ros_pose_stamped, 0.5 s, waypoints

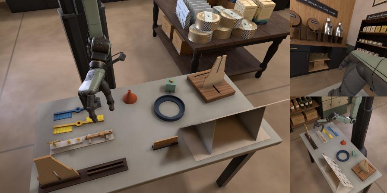R 609 -176 291, 55 -2 -84, 46 -83 32, 50, tips 20 8 149, 19 104 150, 8 52 89, -13 48 80. Camera 1079 -274 876, -58 35 -74, 51 86 0
pose: {position: {x: 0.6087, y: -0.1764, z: 0.2909}, orientation: {x: 0.917, y: 0.279, z: 0.271, w: 0.091}}
gripper: {position: 0.0505}
thumb: {thumb_x: 0.0199, thumb_y: 0.0085, thumb_z: 0.1489}
index: {index_x: 0.0191, index_y: 0.1037, index_z: 0.1500}
middle: {middle_x: 0.0079, middle_y: 0.0524, middle_z: 0.0891}
ring: {ring_x: -0.0134, ring_y: 0.0484, ring_z: 0.0796}

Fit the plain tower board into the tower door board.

pose: {position: {x: 0.6263, y: -0.3629, z: 0.2873}, orientation: {x: 0.954, y: -0.009, z: 0.295, w: 0.052}}
thumb: {thumb_x: 0.0199, thumb_y: 0.0084, thumb_z: 0.1489}
middle: {middle_x: 0.0079, middle_y: 0.0521, middle_z: 0.0886}
ring: {ring_x: -0.0134, ring_y: 0.0483, ring_z: 0.0797}
